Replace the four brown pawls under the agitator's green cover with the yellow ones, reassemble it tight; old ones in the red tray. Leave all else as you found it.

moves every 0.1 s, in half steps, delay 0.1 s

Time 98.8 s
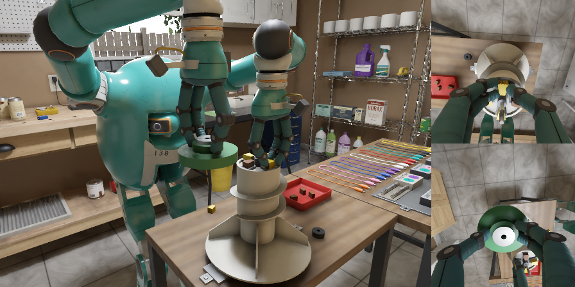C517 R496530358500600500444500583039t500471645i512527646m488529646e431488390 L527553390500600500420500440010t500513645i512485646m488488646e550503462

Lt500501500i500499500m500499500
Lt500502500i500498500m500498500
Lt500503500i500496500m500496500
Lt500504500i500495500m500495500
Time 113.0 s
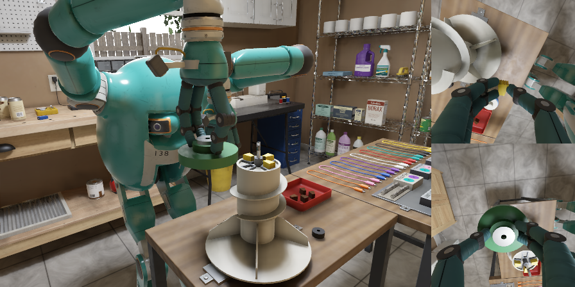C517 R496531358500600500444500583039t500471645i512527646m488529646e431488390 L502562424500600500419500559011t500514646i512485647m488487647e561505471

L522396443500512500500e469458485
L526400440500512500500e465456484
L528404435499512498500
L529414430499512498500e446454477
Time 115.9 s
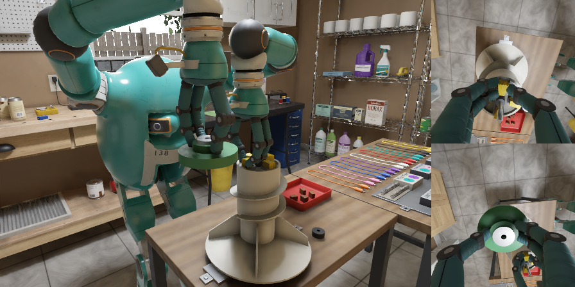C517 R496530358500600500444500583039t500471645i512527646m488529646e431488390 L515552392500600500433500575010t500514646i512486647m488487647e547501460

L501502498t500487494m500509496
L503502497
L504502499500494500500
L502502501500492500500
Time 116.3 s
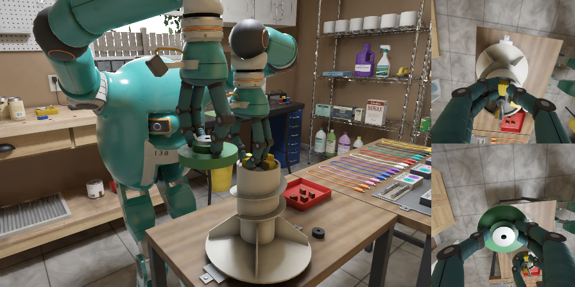C517 R496530358500600500444500583039t500471645i512527646m488529646e431488390 L516552392500600500433500575010t500513645i512486647m488487646e546501460

L501502504500500500500
L499500504500512500500
L497500503500512500500
L496500501500506500500
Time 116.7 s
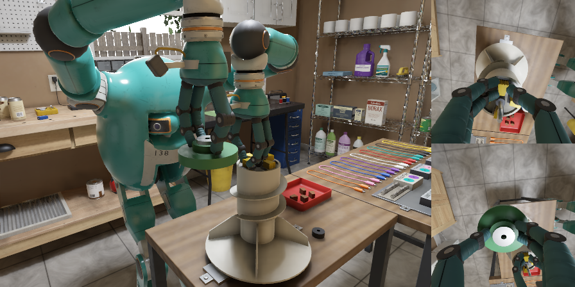C517 R496530358500600500444500583039t500471645i512527646m488529646e431488390 L516552392500600500434500575010t500513645i512486647m488487646e547501460

L496500499500494500500
L496500499500486500500
L497498497
L499498496500500500500
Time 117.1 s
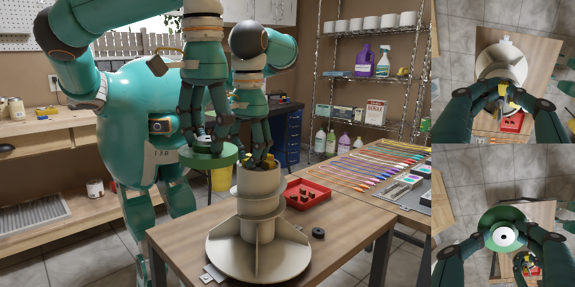C517 R496530358500600500444500583039t500471645i512527646m488529646e431488390 L515552392500600500431500573010t500513645i512486647m488487646e547501460

L499500496500510500500
L501500496500514500500
L501500498500506500500
L502500499500494500500i500513494m500508497
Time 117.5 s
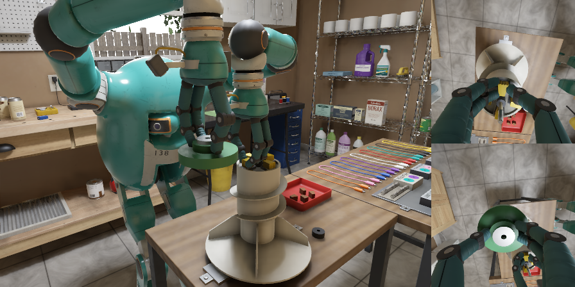C517 R496530358500600500444500583039t500471645i512527646m488529646e431488390 L515552392500600500436500577010t500513645i512485647m488487646e546502460

L501502502
L499504502
hold
hold
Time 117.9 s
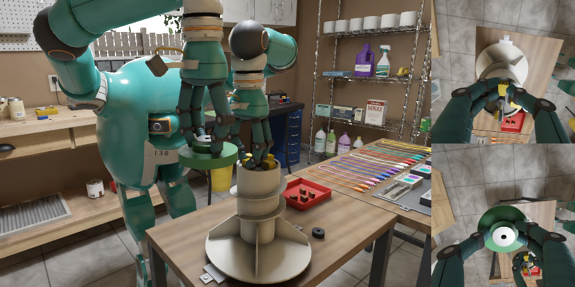C517 R496530358500600500444500583039t500471645i512527646m488529646e431488390 L515553392500600500434500575010t500513645i512486647m488487646e547502460

hold
L500502500
Lt500491496i500510496m500506498
L500502500t500497499i500503499m500502499
Lt500501500i500499500m500499500
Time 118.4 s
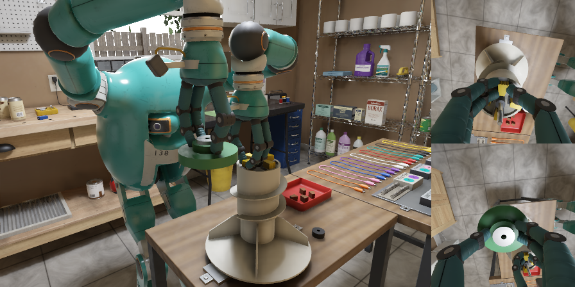C517 R496530358500600500444500583039t500471645i512527646m488529646e431488390 L515553392500600500434500575010t500513645i512486647m488487646e547502460

Lt500502500i500498500m500498500
Lt500503500i500497500m500497500
Lt500504500i500496500m500496500
Lt500506500i500495500m500494500
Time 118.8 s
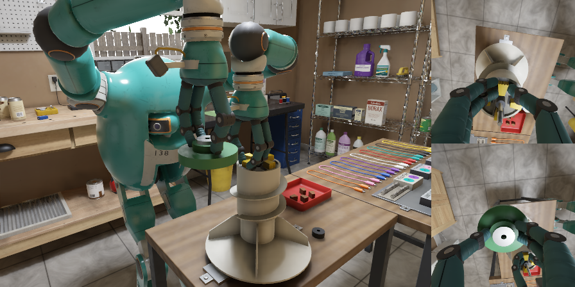C517 R496530358500600500444500583039t500471645i512527646m488529646e431488390 L515553392500600500434500575016t500516645i512483647m488485646e547502460

hold
hold
hold
hold
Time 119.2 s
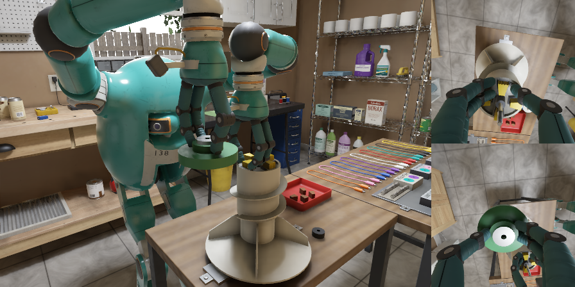C517 R496530358500600500444500583039t500471645i512527646m488529646e431488390 L515553392500600500434500575026t500522646i512479647m488479646e547502460

hold
L500498500
L500488500
L500472500
L500448500500498500500
R503500503 L509432504500492500500t500504500i500496500m500496501
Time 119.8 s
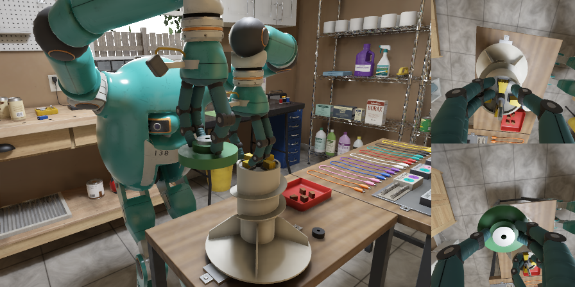C517 R496530358500600500444500583039t500471645i512527646m488529646e431488390 L515550392500600500434500575026t500522646i512479647m488479646e546501460

R514500521 L544438518500466500500t500509500i500492500m500491501
R530500544 L581458535500438500500t500509500m500491500e545470546
R546500566 L604482543500418500500
R554500579 L607508545500410500500
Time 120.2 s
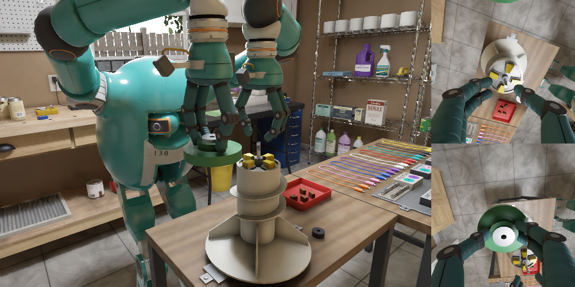C517 R501531364500600500444500583039t500471645i512527646m488529646e433487391 L528537397500600500413500549041t500530646i512472647m488472647e553493469

R554500581 L595542539500402500500m500499500
R555500583 L581570533500396500500
R555500585 L562590525500396500500
R552502581 L546604519502400499500
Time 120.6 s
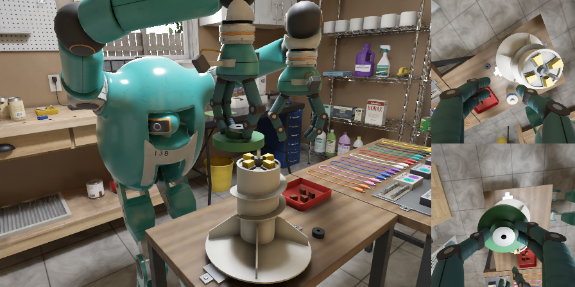C517 R511531380500600500444500583039t500471645i512527646m488529646e439486395 L546546404500600500401500485044t500531646i512471647m488470646e563496477

R544510567 L534614512502404499500e522538515
R533518549 L525616508499410498500
R518528530i500483496 L521616509499412498500
R507534513 L521616509500414500500
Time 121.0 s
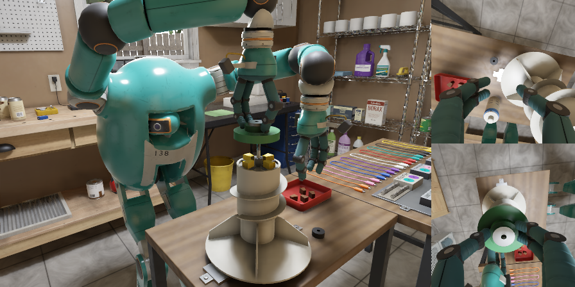C517 R521533395500600500444500583039t500471645i512527646m488529646e447486399 L554570407500600500436500423044t500531646i512471647m488470646e569505481

R500526500 L519610508500418500500
R499514498 L516598506499428498500
R500506500 L511570503499450498500
R500506500 L507544502500472500500
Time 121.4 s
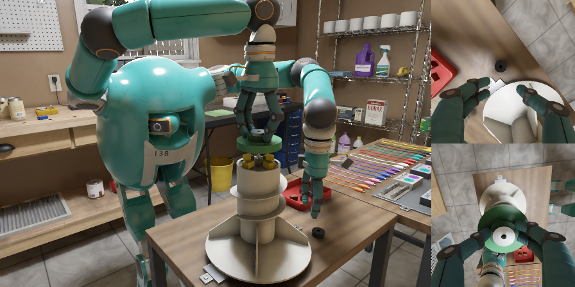C517 R522539397500600500444500583039t500472645i512527646m488529646e448488398 L558594409500600500492500400044t500531646i512471647m488470646e571516481

R500506500t500526491i500484496m500478493 L502522501500488500500
R500506500t500525491 L500512500
L500504500
hold
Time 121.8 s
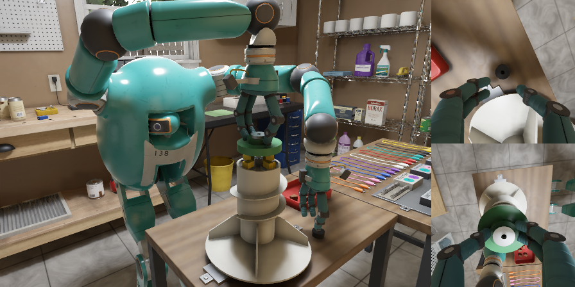C517 R522540397500600500444500583039t500472645i512527646m488529646e448489398 L559601409500600500505500400044t500531646i512471647m488470646e571519480

R500500500
hold
L502502499
R500506500 L515518500
R500510500 L525534502
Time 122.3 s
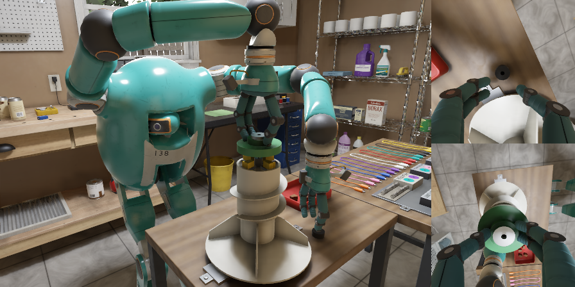C517 R522541397500600500444500583039t500472645i512527646m488529646e448489398 L561602409500600500505500400044t500531646i512471647m488470646e571521480

R500514500 L521542501
R500512500 L508540500t500496500i500505499m500504500
R499510498 L502526499t500489500i500506499m500511500
R501506498 Lt500493500m500510500
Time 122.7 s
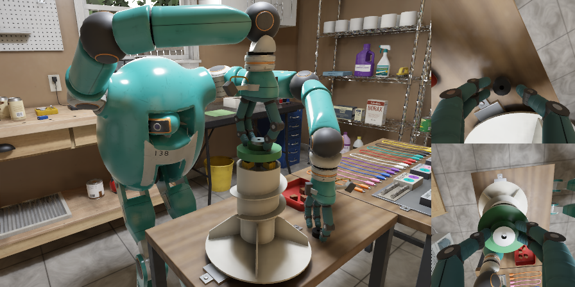C517 R522543397500600500444500583039t500472645i512527646m488529646e448490397 L563610410500600500505500400041t500530646i512472647m488472646e570525480

R500504500 Lt500495500i500505500m500505500
R497504503 Lt500497500i500504500m500503500
R499504504 Li500504500
R502502501 Lt500493498i500504499m500506499
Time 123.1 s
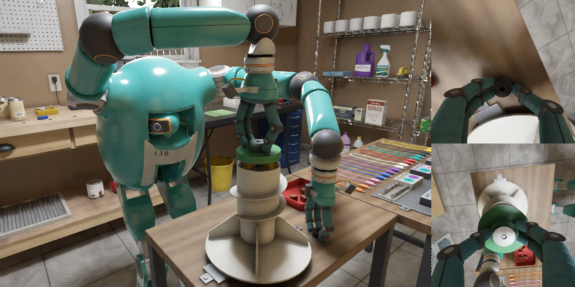C517 R522544397500600500444500583039t500472645i512527646m488529646e447491397 L563610410500600500505500400027t500522646i512478646m488479647e570525480

R500500500 Lt500485495i500510497m500511497
R497500497 Lt500481492i500513495m500514495
Lt500485494i500511496m500512496
R500502500 Lt500488495i500510497m500511496
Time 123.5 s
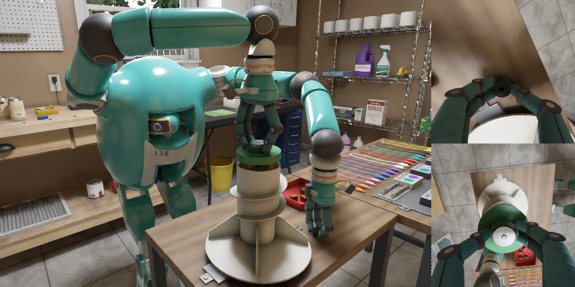C517 R522545397500600500444500583039t500472645i512527646m488529646e447491397 L563610410500600500505500400022t500519645i512479646m488481646e570525480

Lt500490497i500509498m500510497
R500502500 Li500508498m500509497
Lt500491497
Li500507498m500508498
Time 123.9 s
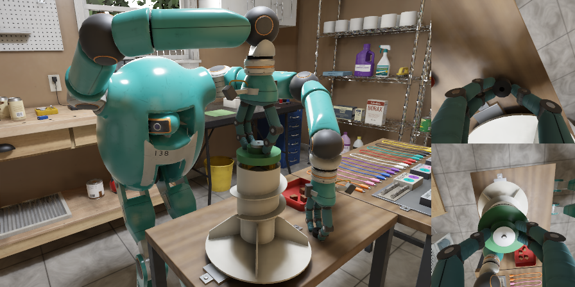C517 R522545397500600500444500583039t500472645i512527646m488529646e447491397 L563610409500600500505500400023t500520645i512479646m488481646e570525480

R500500500 L500498500t500492497i500506498m500507498
R500506500 L498490501t500493498e500488500
R500510500 L498480501i500505499e501480502
R500510500 L500464500500498500500m500506498
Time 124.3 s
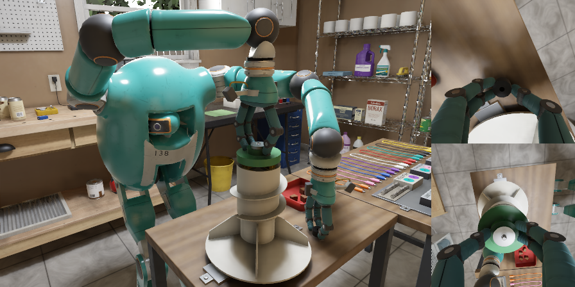C517 R522546397500600500444500583039t500472645i512527646m488529646e447491397 L563608409500600500505500400023t500520645i512479646m488481646e570523480

R500510500 L502448501500490500500
R500508500 L504422501500464500500t500493498
R500504500t500518494i500488497m500484496 L509404504500436500500
Rt500506498i500496499m500494499 L512394505500420500500t500494498i500504499m500505499
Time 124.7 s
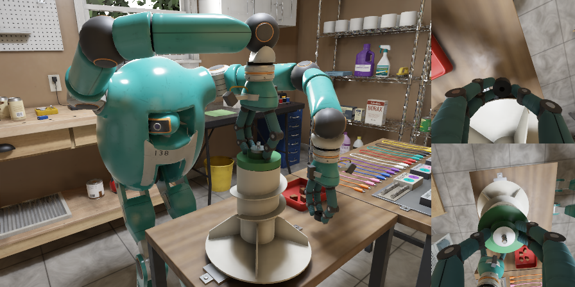C517 R522548397500600500444500583039t500472645i512527646m488529646e447492396 L565592410500600499531499405024t500521645i512479646m488481646e572514483

Rt500499500i500501500m500501500 L512394505502414499500
Rt500498500i500502500m500502500 L514394505502412499500
Rt500497500i500503500m500503500 L514394505500412500500
R500496500t500496500i500504500m500504500 L514394505500412500500t500495499e490446511
